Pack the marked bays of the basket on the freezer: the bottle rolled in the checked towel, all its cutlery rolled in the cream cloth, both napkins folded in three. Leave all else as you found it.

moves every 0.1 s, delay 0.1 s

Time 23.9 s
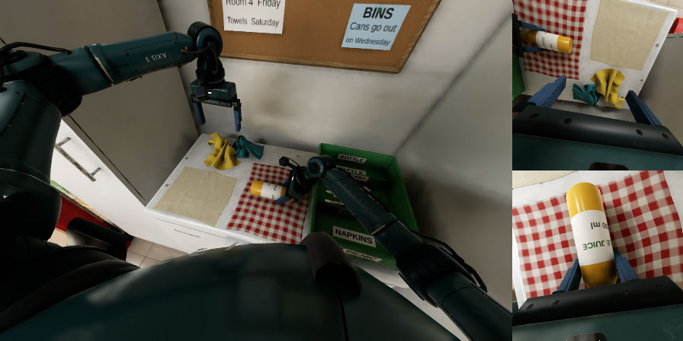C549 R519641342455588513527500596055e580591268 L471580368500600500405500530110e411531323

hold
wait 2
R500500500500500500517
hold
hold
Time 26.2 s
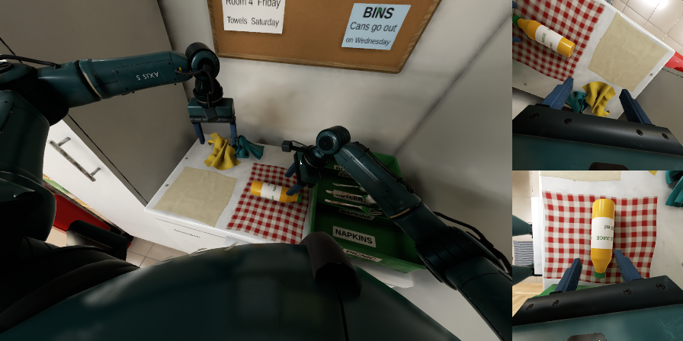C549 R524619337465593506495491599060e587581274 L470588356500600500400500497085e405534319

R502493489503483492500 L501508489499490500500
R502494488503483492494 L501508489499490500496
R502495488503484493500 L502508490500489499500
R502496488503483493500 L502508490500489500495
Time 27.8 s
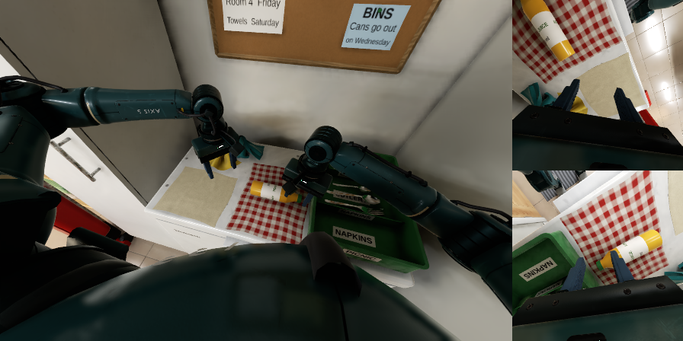C549 R527615321490599501412491546046e593574276 L474602339500600500417500444064e402540318

hold
L500500500
hold
hold
R500500496500493499500 L501504496500497500500
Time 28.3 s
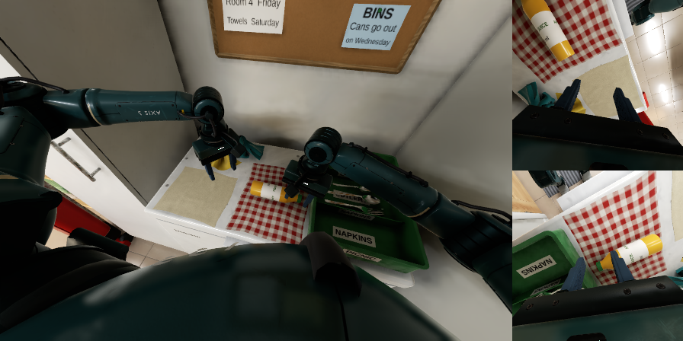C549 R527615320490600501411491545046e593574276 L474602339500600500418500443061e402540318

R500501492500485499500e504495501 L503507492500493500496
R501501491500481498500 L504509489500491500500e501501501
R502502491500481498497 L504508490500491500496e501501501
R501502492501482498500 L504508490500492500500e501501501
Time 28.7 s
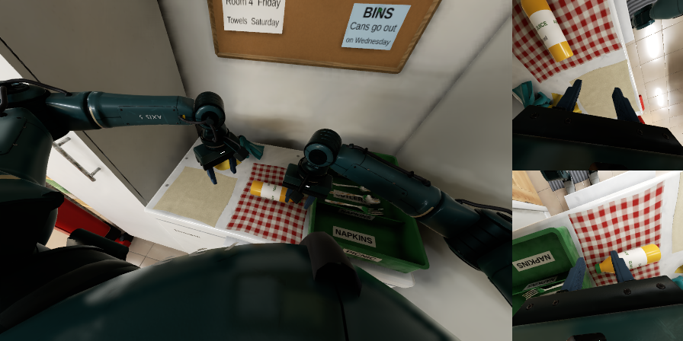C549 R528615317493600499403493522045e594572276 L475605335500600500425500434055e403540318

R501502492501482498500 L503509490500492500500
R501502492500481498500 L503509490500491500500
R501502492500481498500 L504510490499491500495
R501502492500482498500 L504510491500491500500
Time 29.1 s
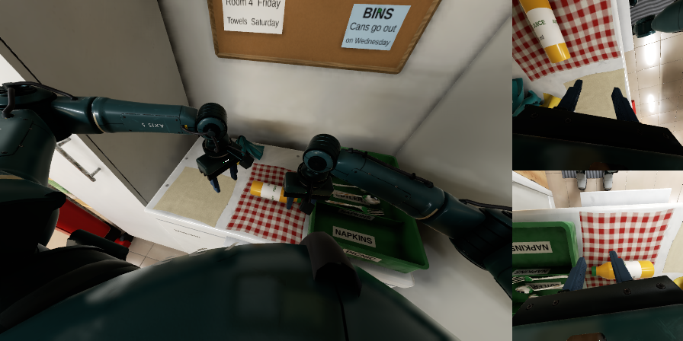C549 R528617314495600499400495499043e595571276 L476609332500600500432500426051e404542318

R501502493501482498500 L503510491500491500500
R501503493501482498497 L503510491500491500500
R501503493500482498500 L503510491500492500495
R501503493500482498500 L504510491500492500500
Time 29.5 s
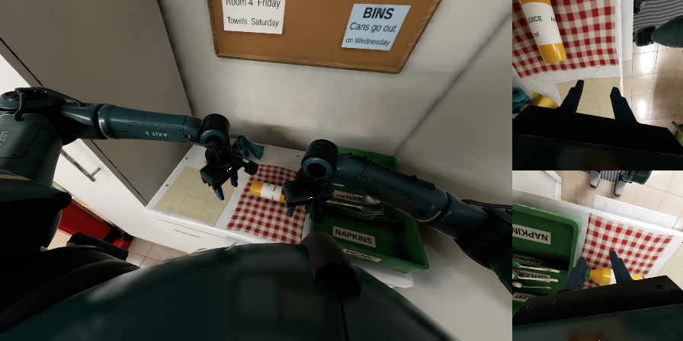C549 R529618311498600500404498473040e596570276 L478613328500600500443500418046e405545319

R500503494500481498500 L503511491500492500500
R500504494500481499500 L503511491500492500500
R500505494500481500500 L502511492500493500500
R501507494500482500500 L503512492500494500500
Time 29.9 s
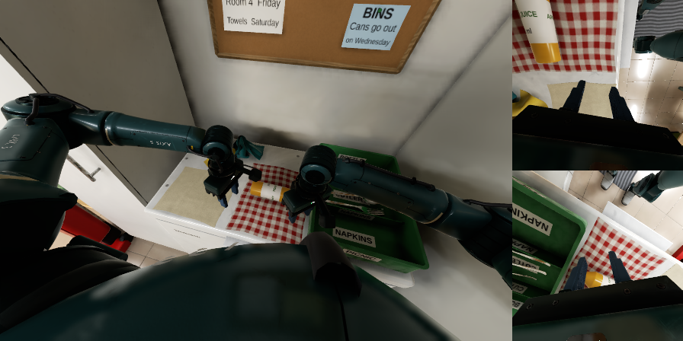C549 R529620308500600500417500445040e597569276 L479618324500600500453500412045e406547319

R501509495500482500500 L503513492500495500497
R501510495500482500500 L503513492500495500500
R500511495500481500500 L502513492500495500500
R500513494500481500500 L502514492500494500500
